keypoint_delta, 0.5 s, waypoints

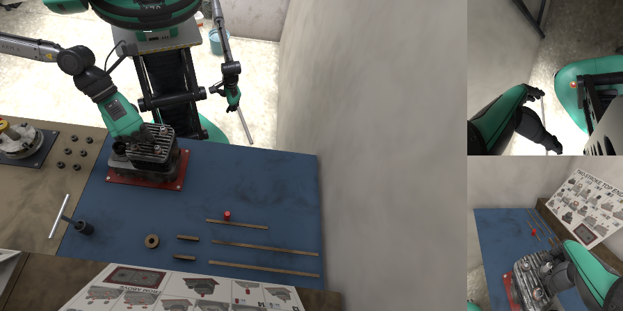R -185 557 362, 22 97 13, 53 0 -85, 3, tips 5 35 123, 18 61 126, 6 46 63, -10 43 56, -22 42 51. L -1 886 777, -44 76 48, -61 -65 46, 96, tips 15 12 123, 21 -106 124, 4 -106 125, -13 -107 122, -28 -104 102. Base. Camera 1522, 5 87 48, 100 -6 0

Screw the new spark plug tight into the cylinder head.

R506500491485500508489500523t500499500i500501500m500500500r501500500l501499500 L500500500 B500500500
